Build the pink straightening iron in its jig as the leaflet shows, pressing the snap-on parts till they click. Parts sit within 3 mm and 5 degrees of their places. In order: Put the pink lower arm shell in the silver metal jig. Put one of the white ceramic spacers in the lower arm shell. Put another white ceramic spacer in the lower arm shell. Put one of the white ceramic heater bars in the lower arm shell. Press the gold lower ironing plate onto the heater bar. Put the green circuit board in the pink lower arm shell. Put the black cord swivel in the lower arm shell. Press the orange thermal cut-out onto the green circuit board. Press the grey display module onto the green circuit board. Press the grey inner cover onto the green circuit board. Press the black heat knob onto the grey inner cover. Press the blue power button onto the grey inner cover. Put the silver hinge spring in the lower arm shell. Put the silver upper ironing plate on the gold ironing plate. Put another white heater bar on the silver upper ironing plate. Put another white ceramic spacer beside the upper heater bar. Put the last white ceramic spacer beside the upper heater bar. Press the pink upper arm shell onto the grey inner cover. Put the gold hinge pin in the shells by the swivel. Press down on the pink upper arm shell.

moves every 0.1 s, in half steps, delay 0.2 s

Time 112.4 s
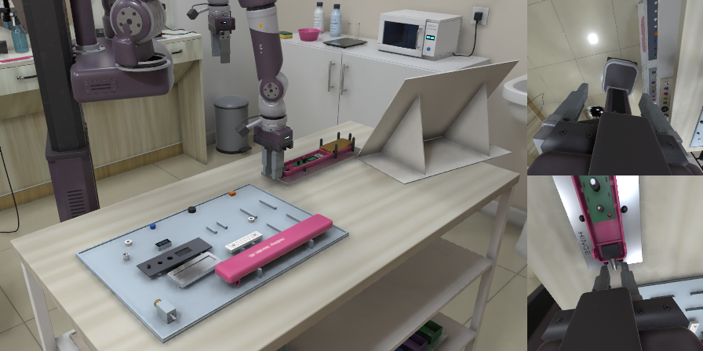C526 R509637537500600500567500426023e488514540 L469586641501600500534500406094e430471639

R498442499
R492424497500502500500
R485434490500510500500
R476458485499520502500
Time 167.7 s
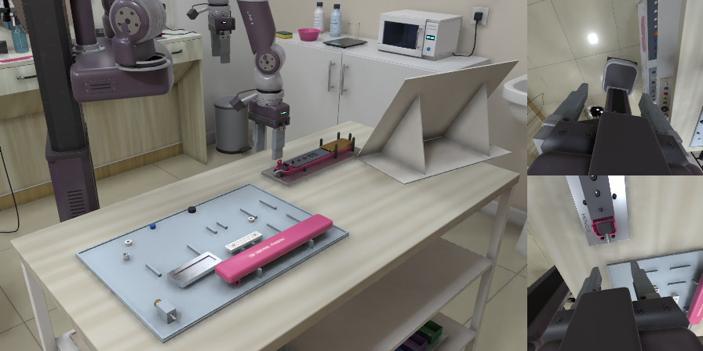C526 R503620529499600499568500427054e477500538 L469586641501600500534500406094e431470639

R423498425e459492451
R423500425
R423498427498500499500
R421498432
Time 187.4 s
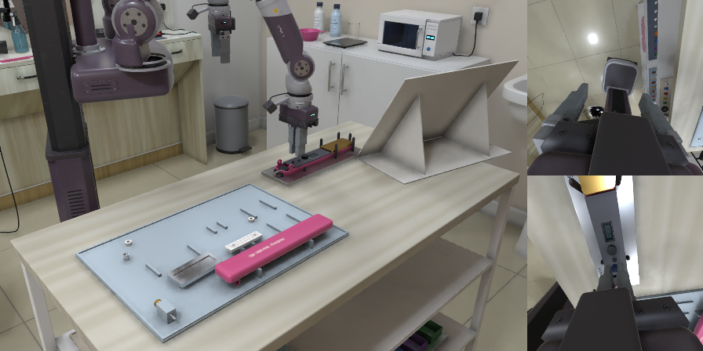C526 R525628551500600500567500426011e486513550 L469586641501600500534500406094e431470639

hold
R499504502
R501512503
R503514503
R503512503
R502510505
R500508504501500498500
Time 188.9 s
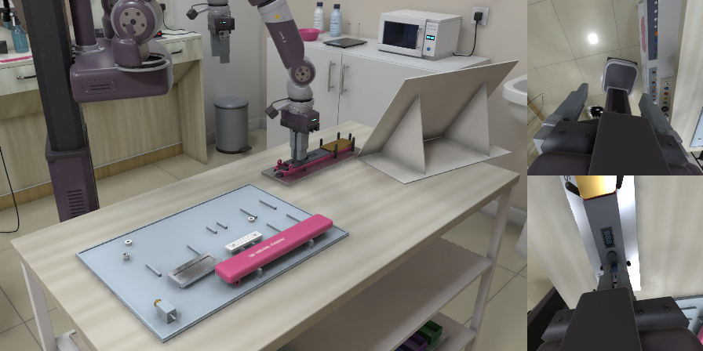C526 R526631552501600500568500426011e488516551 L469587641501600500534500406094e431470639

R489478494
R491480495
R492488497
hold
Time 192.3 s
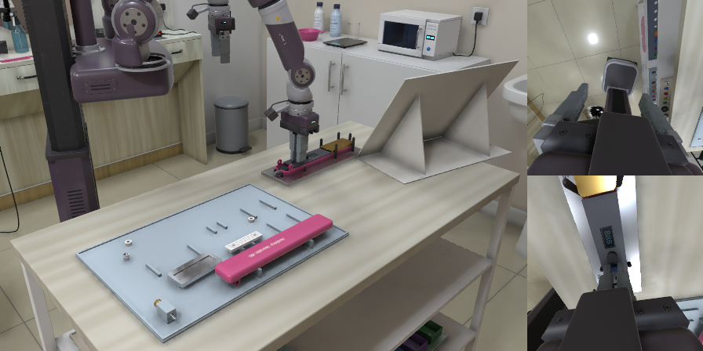C526 R526633552500600500567500426011e488517551 L469586641501600500534500406094e431470639

R496516499
hold
R496514499
R496506499
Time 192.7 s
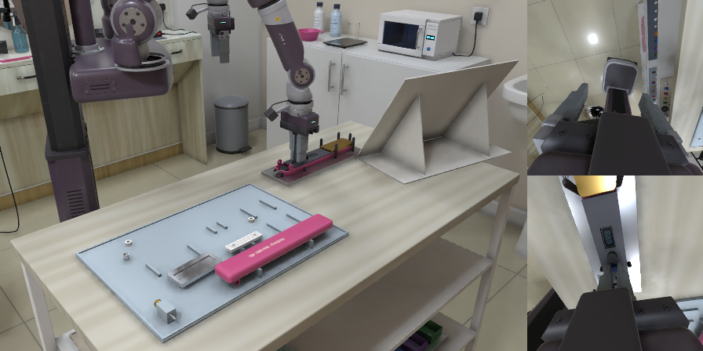C526 R526633552501600500567500426011e489517551 L468586641501600500534500406094e431470639

R496496500
R496492500
R498490499
R498490499
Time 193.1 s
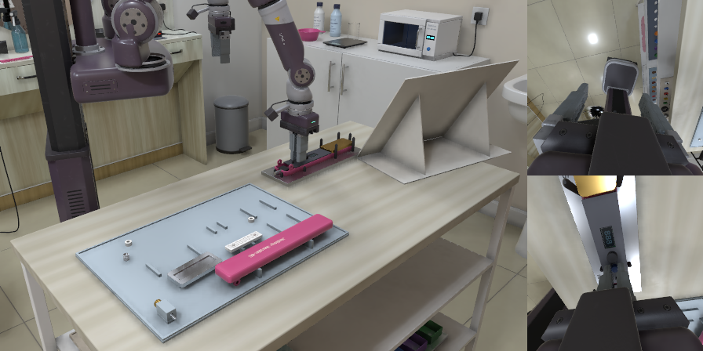C526 R526633552500600500567500426011e488517551 L469587641501600500534500406094e431470639

hold
hold
R497498501
hold
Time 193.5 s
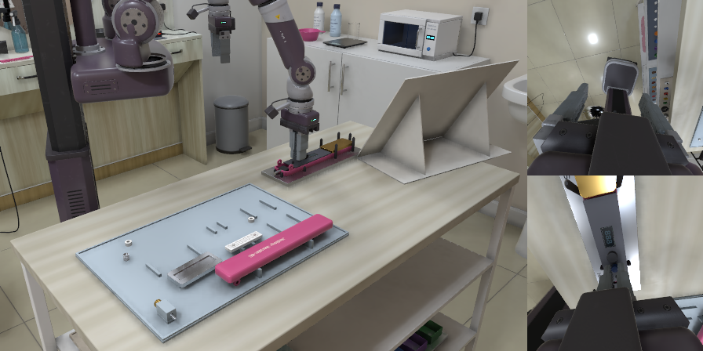C526 R526631552500600500567500426011e488516551 L469586641501600500534500406094e431470639

hold
R498502499
R498506499
R497508501
R497506501
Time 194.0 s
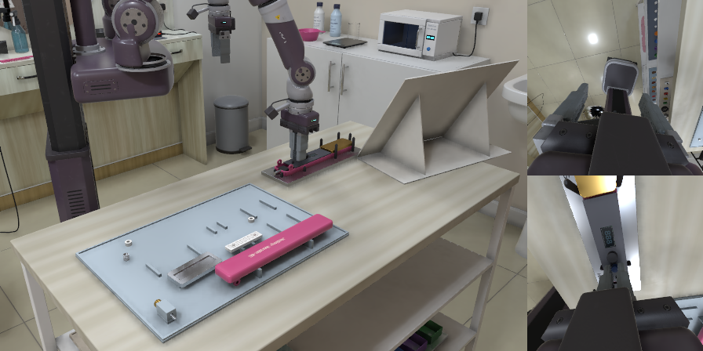C526 R526632552500600500567500426011e488516551 L469586641501600500534500406094e431470639

hold
hold
hold
R497494501
R498486499
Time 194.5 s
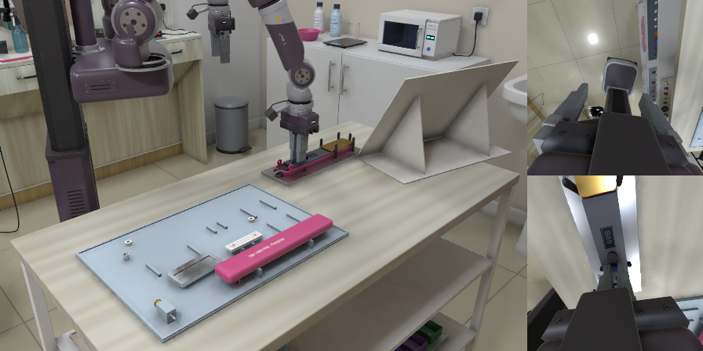C526 R526633552500600500567500426011e488517551 L469586641501600500534500406094e431470639

R494478498
R491476495
R489480494
R489486494
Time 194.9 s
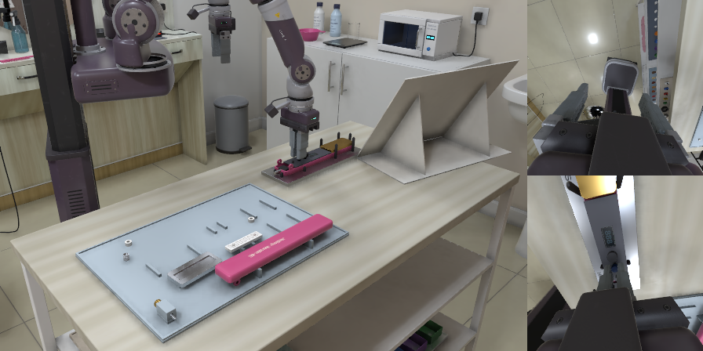C526 R526630552501600500568500426011e488515551 L469587641501600500534500406094e431470639

hold
R492496497
hold
hold
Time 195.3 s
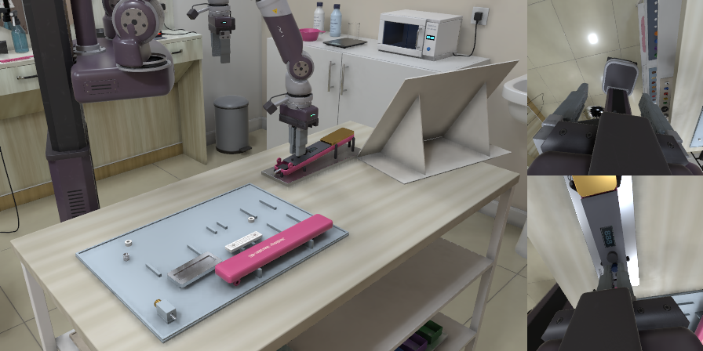C526 R525628552501600500567500426011e486513550 L469587641501600500534500406094e431470639

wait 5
R494500498
R496502500
R496504500
R496504500
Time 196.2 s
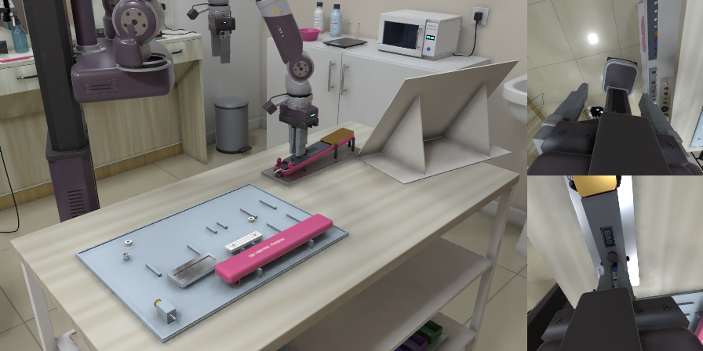C526 R525628552501600501567500426011e486513550 L469587641501600500534500406094e431470639

R498504499
R498504499
R496504500
R496504500
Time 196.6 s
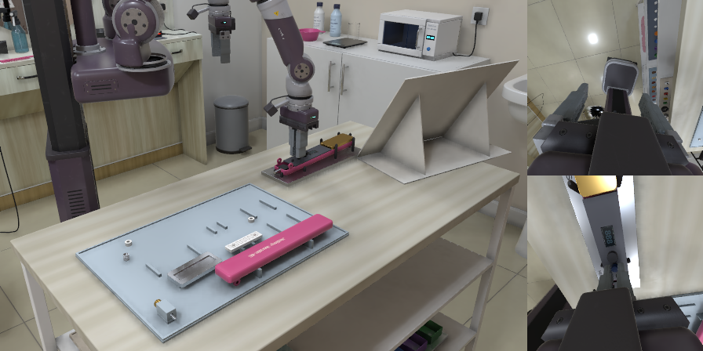C526 R525630552500600500567500426011e487514550 L469587641501600500534500406094e431470639

R496502499
R496504499
R496504499
R496506499
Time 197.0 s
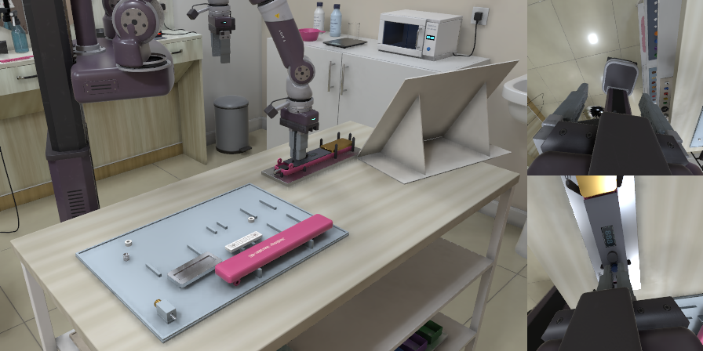C526 R526631552500600500567500426011e488515551 L469586641501600500534500406094e431470639

R497504501
R497504501
R498502499
hold
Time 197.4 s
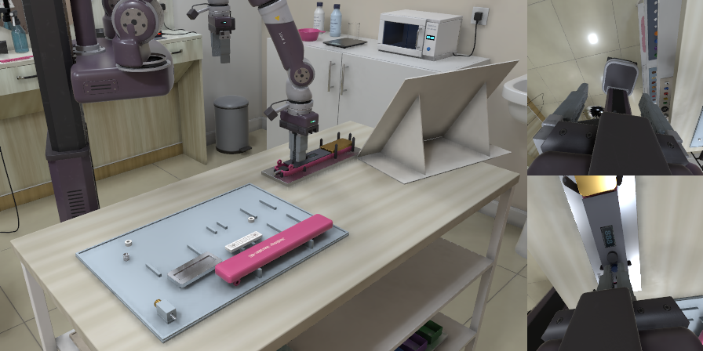C526 R525632552500600500567500426011e488516551 L469586641501600500534500406094e431470639

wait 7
R497502501
R497504501
R498510499
R496514499
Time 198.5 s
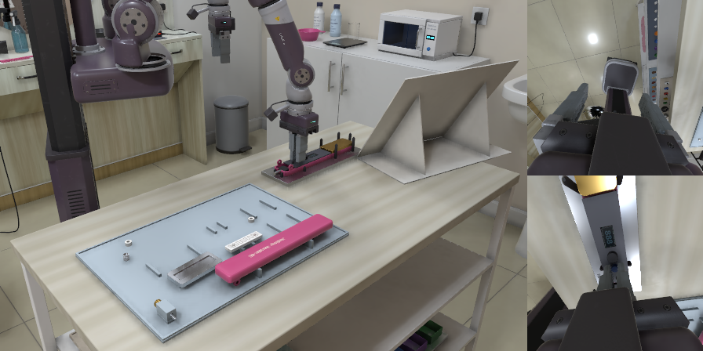C526 R525633552500600500567500426011e488517551 L469586641501600500534500406094e431470639

R496518499
R496520499
hold
R496518499
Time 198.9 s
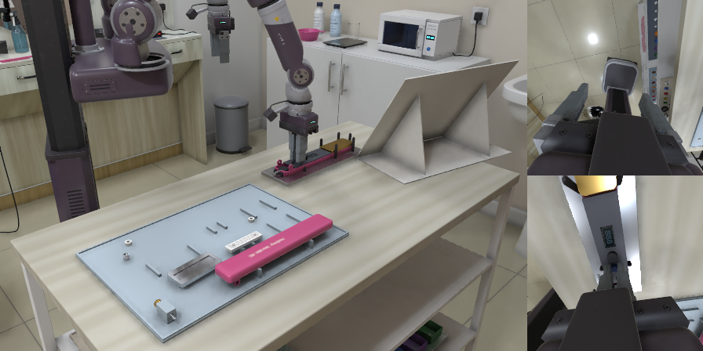C526 R525633552501600500567499426011e489517551 L468586641501600500534500406094e431470639

R496510500
R496504500
R496502499
R496500499
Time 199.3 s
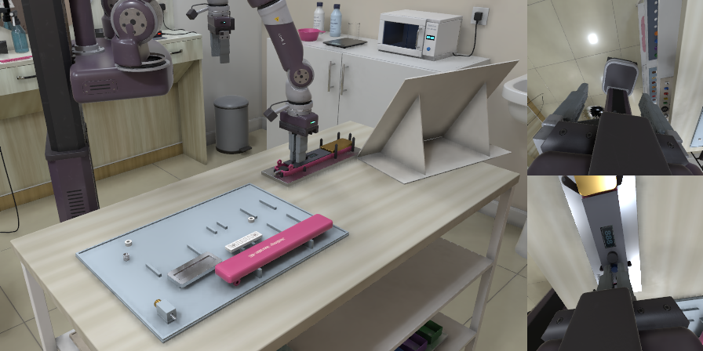C526 R525633552501600500567500426011e488517551 L469587641501600500534500406094e431470639

hold
hold
R497500501
hold
hold
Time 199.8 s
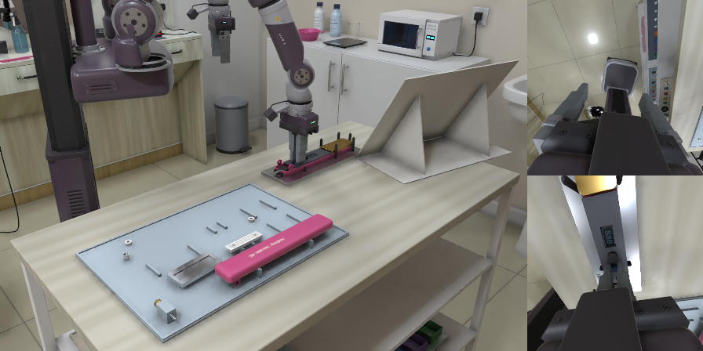C526 R525633552500600500567500426011e488517551 L469586641501600500534500406094e431470639

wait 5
R498500499500500500510
R498500499500500500507
hold
R497498501
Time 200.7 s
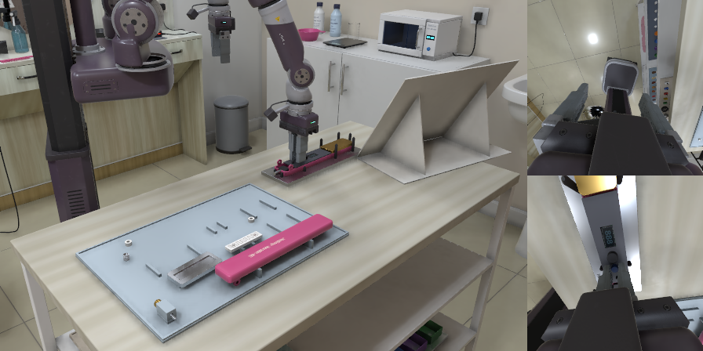C526 R525633552500600500567500426021e489517551 L469586641501600500534500406094e431470639

hold
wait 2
R498484499
R496468499
R487446489
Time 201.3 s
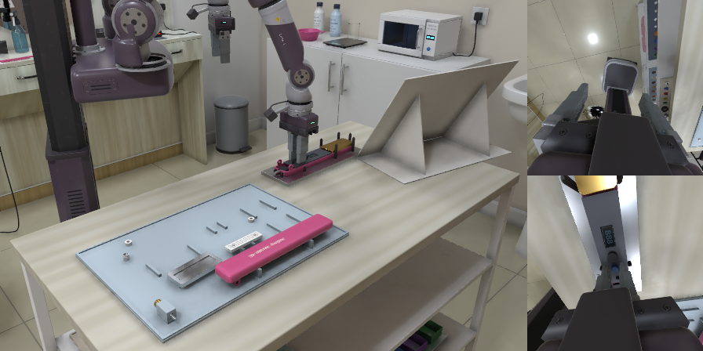C526 R525633552500600500567500426018e488517551 L469586641501600500534500406094e431470639

R476434474
R454452451
R435478429e458472459 Le504500501
R425494419
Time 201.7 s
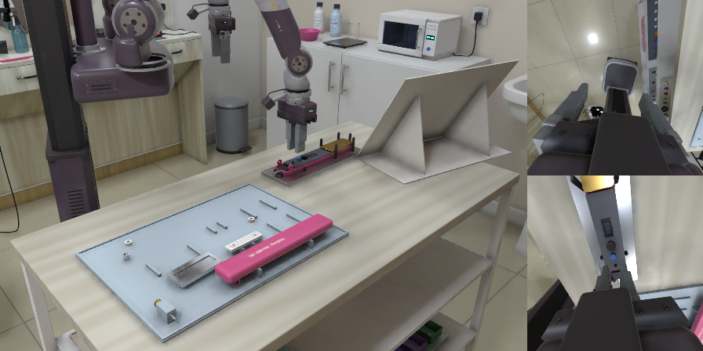C526 R523623549501600500567500426018e484508549 L469587641501600500534500406094e431470639

R424498416
R424498416
R424498418
R424498418
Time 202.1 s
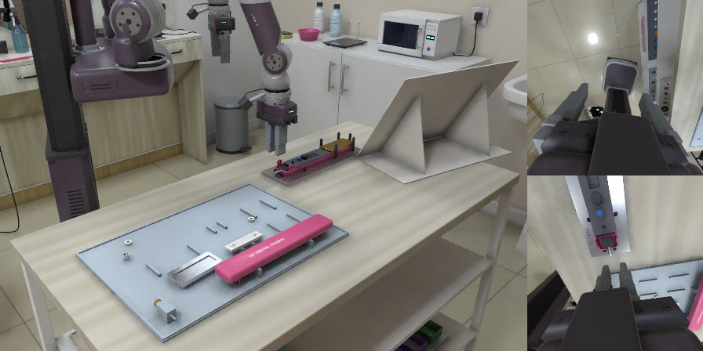C526 R507620530501600501567500426018e473502536 L469586641501600500534500406094e431470639

R424500418
R424500418
R424500418
R426498417
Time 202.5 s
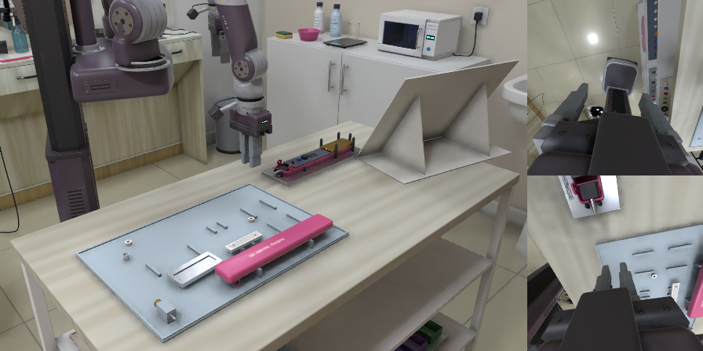C526 R491621513501600501567500426018e465500525 L469586641501600500534500406094e431470639

R426498417
R424500418
R424500418
R424498416
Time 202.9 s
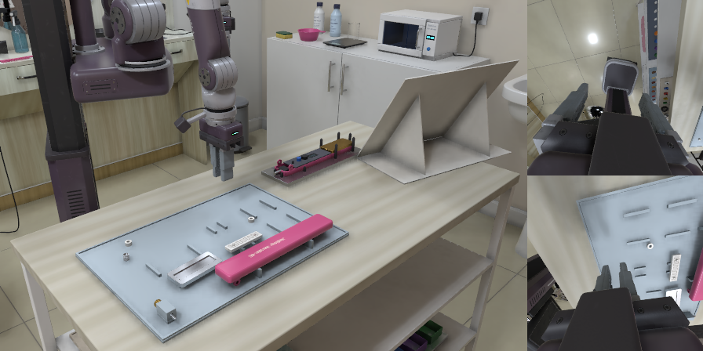C526 R476620495501600501567500426018e456500514 L469586641501600500534500406094e431470639

R426498417
R426500417
R425500415e454520462 Le502500501
R424500416499498502500
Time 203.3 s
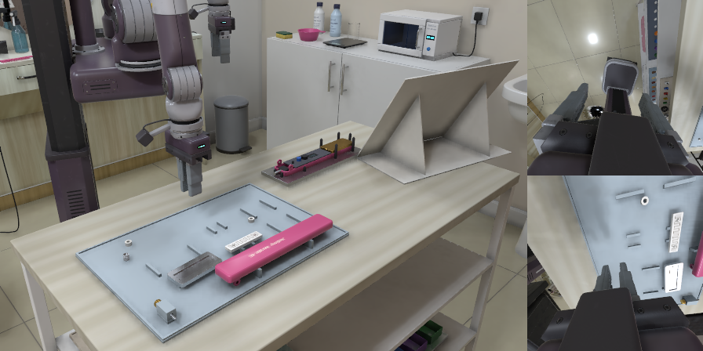C526 R460620477501600500567500426018e446502504 L469586641501600500534500406094e431470639

R424500416
R426504417
R430514423
R449532443
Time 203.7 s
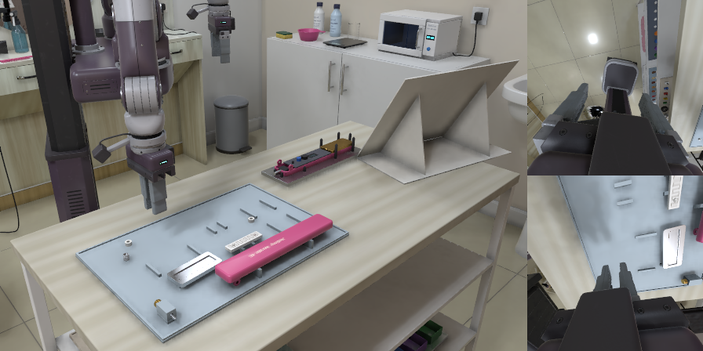C526 R446621461501600501568500427018e439505498 L469586641501600500534500406094e431470639

R468546465
R484542486
R492528497
R498512499
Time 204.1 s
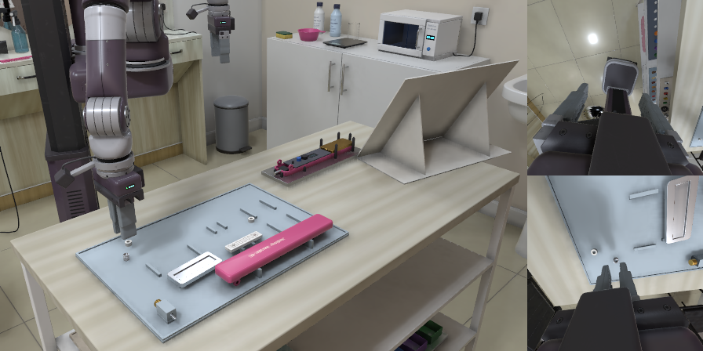C526 R435628448500600501568501427018e432516488 L469586641501600500534500406094e431470639

hold
hold
hold
hold
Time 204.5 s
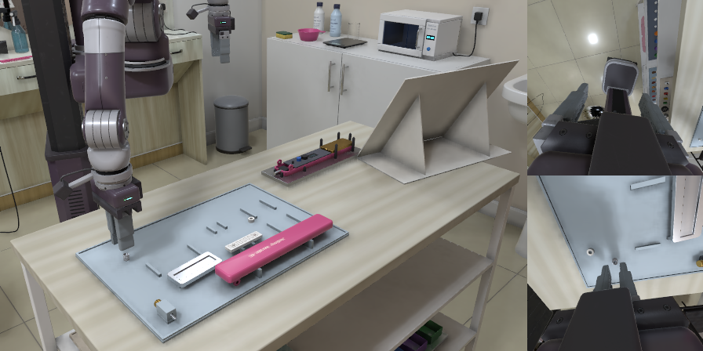C526 R435631447500600500568500427018e432517488 L469586641501600500534500406094e431470639

hold
R501498503
R503498503
hold
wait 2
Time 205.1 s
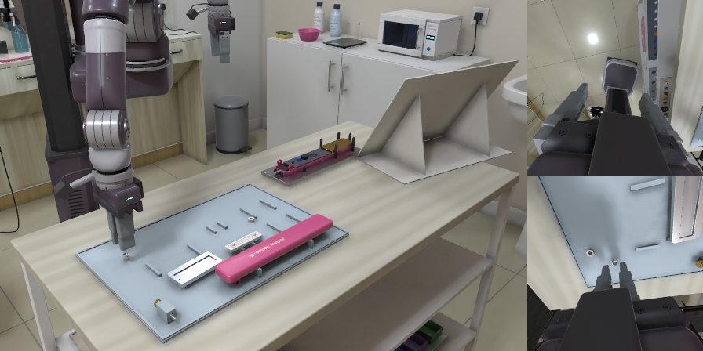C526 R435631447500600500568500427018e433517488 L469586641501600500534500406094e431470639

R499510504
R500522504
R501530503499500502500
R501530503
R500524504
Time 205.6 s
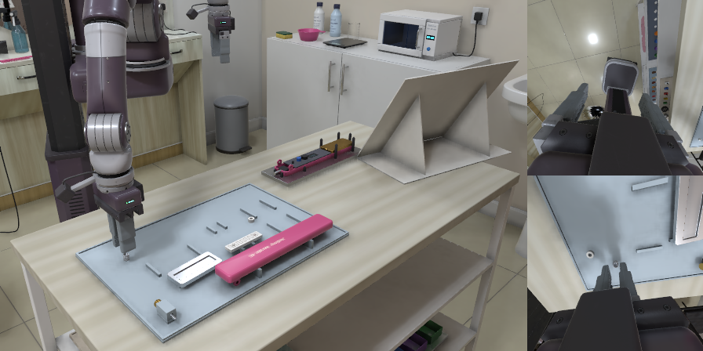C526 R435634448500600500568501427018e433521487 L469586641501600500534500406094e431470639

R499514502
R499504502
hold
hold
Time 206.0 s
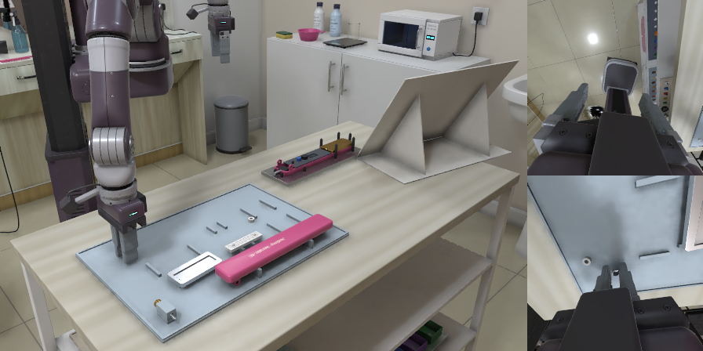C526 R435639448499600500568501427018e433524486 L469586641501600500534500406094e431470639

hold
R499498502500500500482
hold
hold
hold
